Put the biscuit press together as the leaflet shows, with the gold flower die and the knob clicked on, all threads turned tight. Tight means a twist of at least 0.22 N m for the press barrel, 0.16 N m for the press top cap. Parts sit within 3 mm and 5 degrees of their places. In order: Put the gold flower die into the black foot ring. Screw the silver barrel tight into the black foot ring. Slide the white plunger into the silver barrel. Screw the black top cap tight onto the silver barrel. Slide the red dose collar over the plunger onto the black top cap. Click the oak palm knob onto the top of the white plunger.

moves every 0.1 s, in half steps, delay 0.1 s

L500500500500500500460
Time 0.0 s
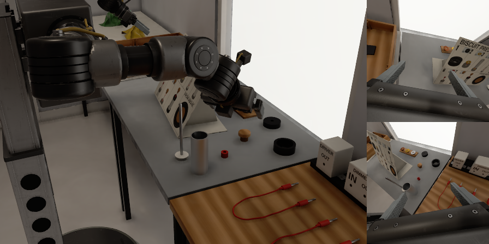C528 R528613477529568568591504458110e447557407 L456626701576565497510483402110e341568704

L507500485
L521500460500500504500
L538502423500500506500
L554504394499500510500
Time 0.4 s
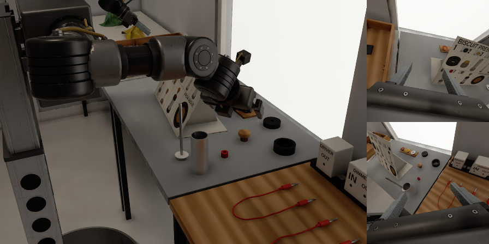C528 R528613477529568568591504458110e447557407 L458626696575566497511483402071e343570705

L561504380499500510500
L561500384501500510500e683606524
L552498404503500508500e666544513
L538498427504500506500e630504504
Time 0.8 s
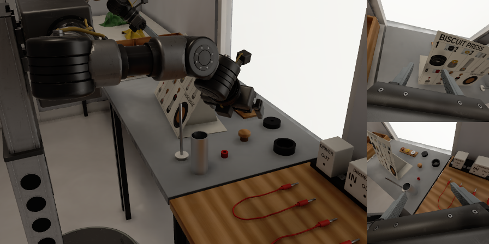C528 R528613477529568568591504458110e447557407 L468627675571570496512483402070e367593711

L521498456e580494498
L508500481e538496497
L500500496e510498499
Le498496500
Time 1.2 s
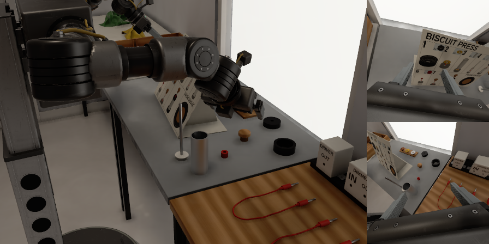C528 R528613477529568568591504458110e447557407 L472626667570572498512485402070e385593711

hold
hold
hold
R500490500e500492500 L500490500e502492500
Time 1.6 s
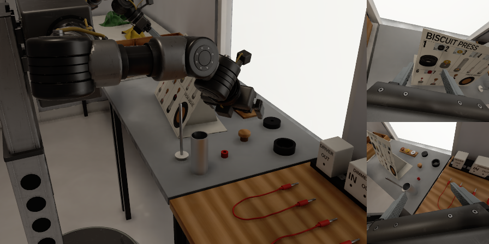C528 R528613477529568568591504458110e447557407 L472626667570572497512484402070e385593712

R500474500e500476500 L500476502e502478500
R500458500e498462500 L500458502e502460500
R498448500e498456500 L500448500e504452500
R498448500e498454500 L498446498e504450500
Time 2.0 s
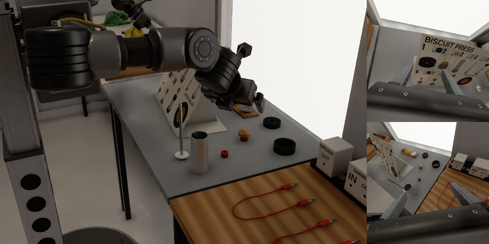C528 R528608477529568568591504458110e447553407 L472621668570572497512484402070e385589712

R500450500e500454500 L500450498e504454500
R500456500e502456500 L500456500e502456500
R500456500e500456500 L500458502e500456500
R500460500e500458500 L500462502e500458500
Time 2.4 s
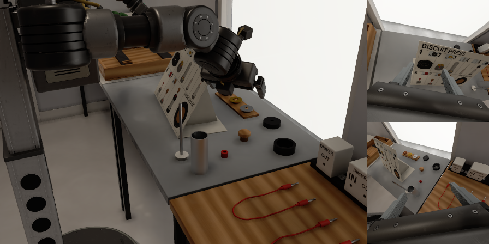C528 R528600477529568568591504458110e447545407 L472613667570572497512484402070e386580712

R500462500e500462500 L500462500e500462500
R500462500e502462500 L500462500e500462500
R500460500e502460500 L500460500e500460500
R500462500e502458500 L500462500e500460500
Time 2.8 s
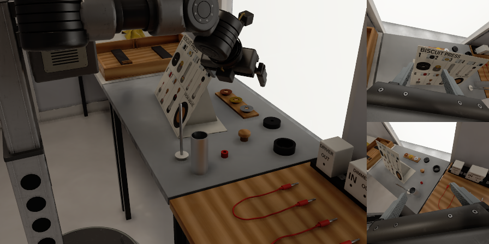C528 R528592477529568568591504458110e447537407 L472605667570572497512484402070e386572712

R500470500e502462498 L500470500e496466500
Re500474498
hold
hold
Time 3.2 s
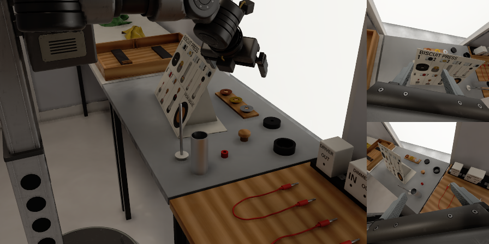C528 R528586477529568568591504458110e447530407 L472600667570572497512484402070e385566711

hold
hold
hold
B506500502
B518500506
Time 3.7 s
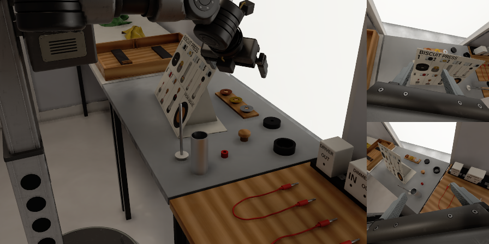C528 R528587477529568568591504458110e447530407 L472600667570572497512484402070e385566711

B534500512
R511504507 B548501517
B556501520
B557501519
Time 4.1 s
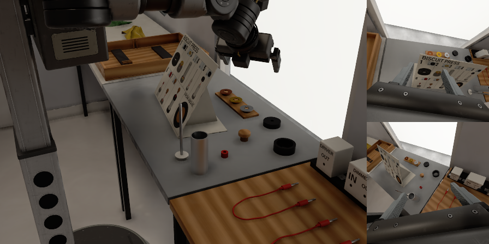C528 R540586485527567569592503460110e462530414 L479599674570571499515485402070e392566716

B551501516
L492496497500500500500 B539501514
B525500509
L489494494 B509500501
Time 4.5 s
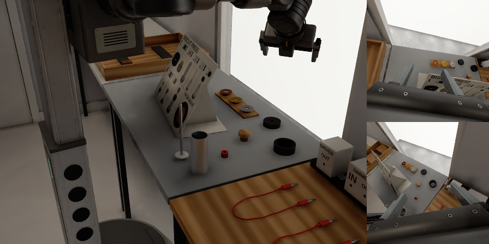C528 R565587503523568570594504465110e489530427 L494601689569572503520484403070e402566725

B501500491
B499500480
R497498495 B501500468
R502502498 B501500458
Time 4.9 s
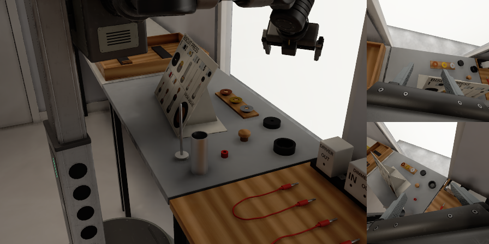C528 R564586501524568569593504464110e488530426 L497600687570572501518484403070e408566726

L508502501 B501500447
L504500498 B501500438
R496498496 B501500431
B502500425
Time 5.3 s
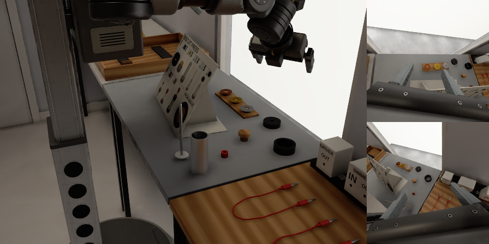C528 R554587481534568565587504451110e468530418 L515600676569572491504484401070e431566726

L500500498 B502500421
R500500500 B502500417
L504502499 B501500417
B502500418
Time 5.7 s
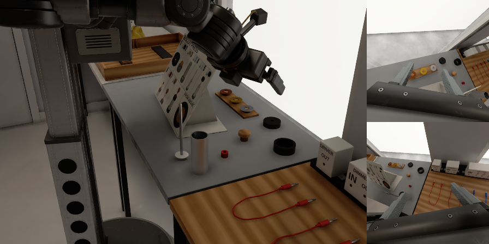C528 R532587453548568556574504433110e434530412 L537600652565572476482484403070e467566720

B502500421
B502500425
B501500431
L499500503 B501500438
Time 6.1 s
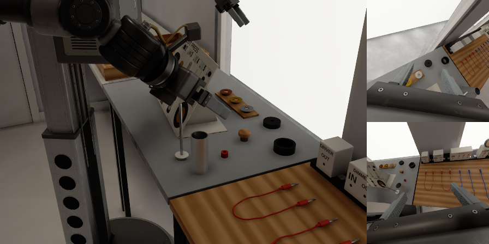C528 R507587433558568545559504419110e399530413 L553600626559572464463484409070e502566705

B501500447
R501500502 B501500457
R503500501 L499500503 B501500469
R504500502 B500500480
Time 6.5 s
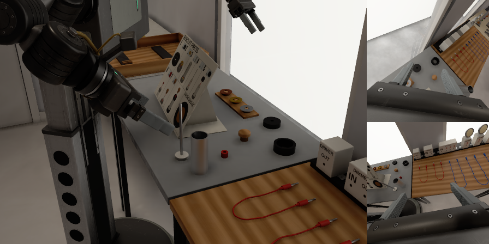C528 R482587419565568534543504410110e375530418 L562600601552572453447484417070e523566691

L501500504
R502498503
hold
hold
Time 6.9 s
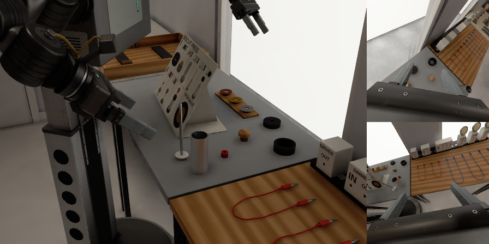C528 R477587417567568531539504408110e370530420 L563600597550572452444484419070e527566688

L500500500
hold
R500500500
hold
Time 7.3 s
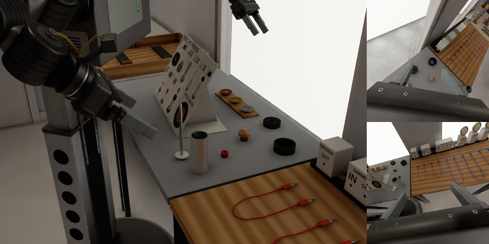C528 R477587417566568532540504408110e371530420 L563600597550572452444484419070e527566688

hold
L503526513505502504500e488494514
L506554528512502509500e479490526
L516590548522504516500e482496519
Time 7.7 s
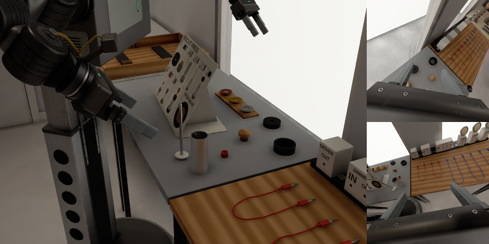C528 R477587418566568532540504408110e371530420 L563603598549573453443485419070e527566688

L525612559529504521500e494512502
L525630566535506523500e505514494
L515632569538508524500e510518487
L493624573537512522500e504520492
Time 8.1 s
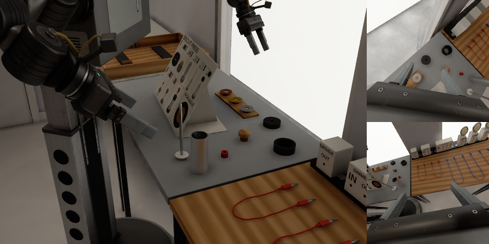C528 R477586418567568531540504408110e371530420 L567624609537587466442493419070e525567690

L468618580533514523500e493524500
L442606585530514523500
L426594587528514524500e483508513
L422586585527514525500e486502511
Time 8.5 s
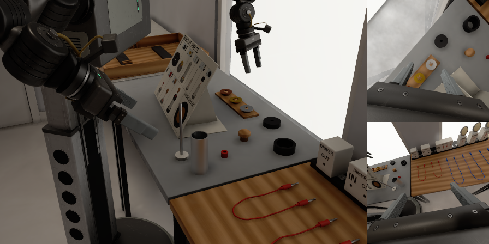C528 R477587418566568532540504408110e371530420 L561645624521596483436501424070e524571690

L429580579523512527500e490502507
L446568561519510525500e500508497
L467552543516508521500e512508486
L484530522511506512500
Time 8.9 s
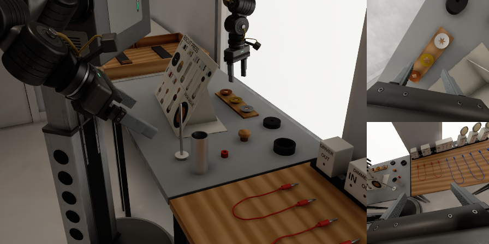C528 R477587418567568532540504408110e371530420 L548660637504600496430500429070e522571692

hold
L498500501501500502500
hold
hold
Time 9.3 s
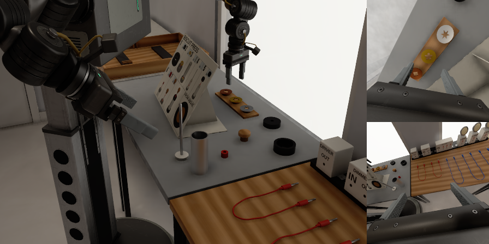C528 R477587418566568532540504408110e371530420 L547662639500600500428500430070e523572690

L502500499
L505512496
L507530492
L506552491
L506568491
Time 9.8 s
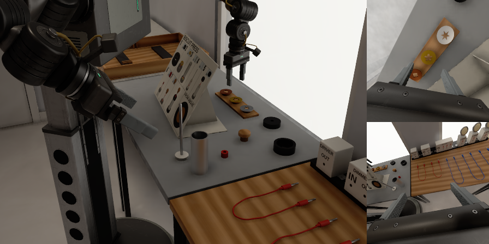C528 R477587418567568532540504408110e371530420 L548664639500600500429500430070e524573689

L505574496
L502566499
L498552501
L500538500
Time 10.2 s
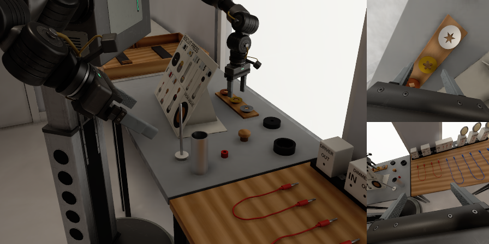C528 R477587418566568532540504408110e371530420 L549677638500600500429500430070e525580686

L500526500
hold
hold
hold
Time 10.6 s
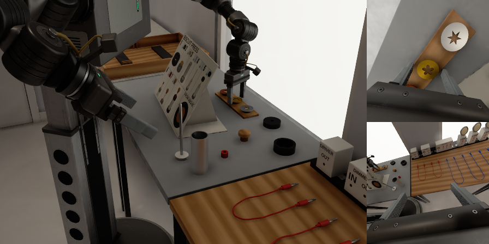C528 R477587418566568532540504408110e371530420 L549683638500600500429500430070e524583685

L500500500500500500460
L500500500500500500460
L500500500500500500460
L500500500500500500460
L500500500500500500460
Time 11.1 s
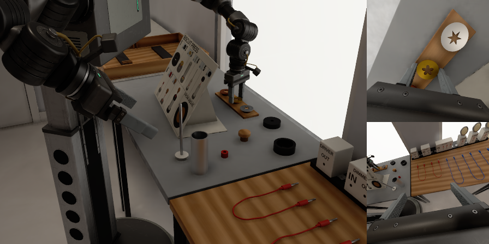C528 R477587418566568532540504408110e371530420 L549683637500600500429500430053e524583685

L500500500500500500490
L500496500500500500490
L500482500500500500490
L500464497
L508454481501496494500
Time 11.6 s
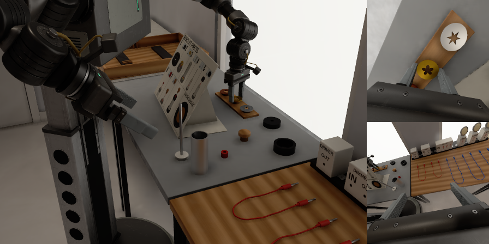C528 R477587418566568532540504408110e371530420 L549682637500600500429500430052e525583685

L518452458502492489500
L536452425500490480500
L553452402497488477500
L564458383494486479500e562500420
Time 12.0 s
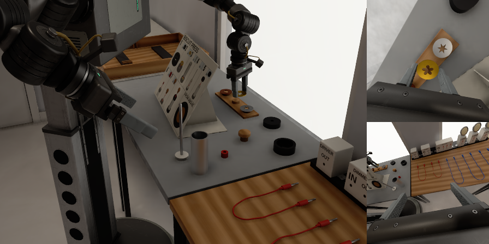C528 R477586418567568531540504408110e371530420 L553672628509600500432506427052e527581683

L568466378493486485500e570490407
L567478376493486490500e567492396
L562488377492486496500e559494392
L557500374492486499500e552496387
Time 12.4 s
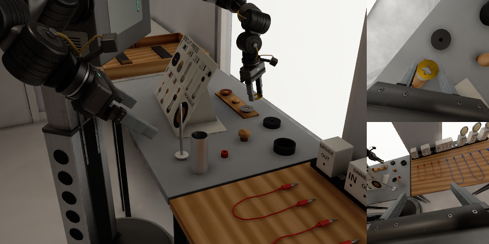C528 R477587418566568531540504408110e371530420 L565666606518598497440509420052e539580666

L554508373492488499500e543504382
L547516371493488500500e534512376
L540522371495488506500
L532526367498490511500
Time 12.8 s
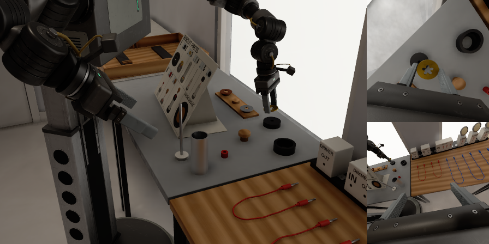C528 R477587418566568531540504408110e371530420 L575668582517598494447504415052e548581644

L525530368502490516500
L515532375505490516500
L508534386507490520500
L502530410507492515500e467496329
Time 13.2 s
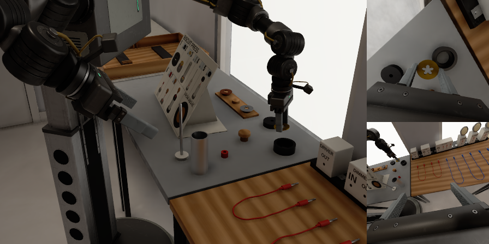C528 R477587418566568531540504408110e371530420 L579674557507600496453500412052e549583614

L500524434506494511500e460494355
L503512468504496505500e469498413
hold
L502500503
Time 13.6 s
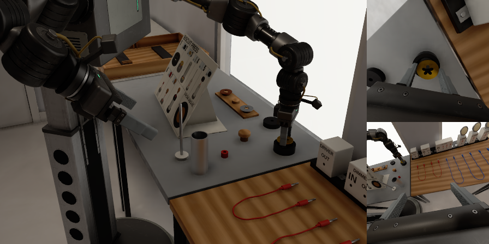C528 R477587417567568532540504408110e371530420 L579678546500600500456500410052e542583587

hold
hold
L500502500
L500506503
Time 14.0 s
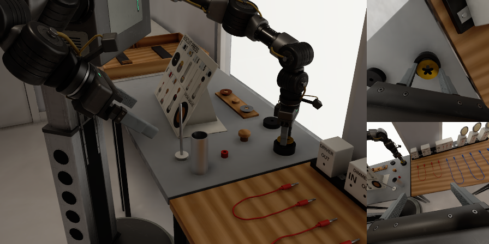C528 R477586418566568532540504408110e371530420 L580678546500600500456500410052e542583586

L499510506
L502512506
L501512504
L500512500
